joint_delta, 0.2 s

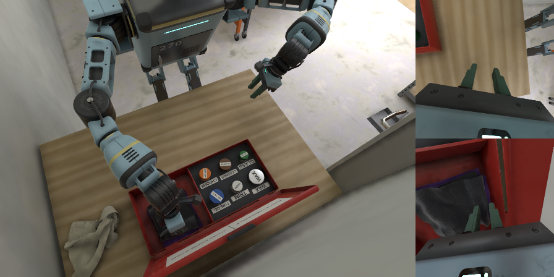R joints 114 28 -95 49 -95 64 -67, 741 -297 886, 35 1 -94, 94 0 35, 20. L joints 130 53 -100 116 117 -71 -51, 420 161 978, -15 -39 -91, -94 34 1, 36. Torso joints 404. Base. Camera 838 -279 1690, -38 24 -89, 44 90 5

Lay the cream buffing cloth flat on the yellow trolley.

R517512502523501518509500 B500500500
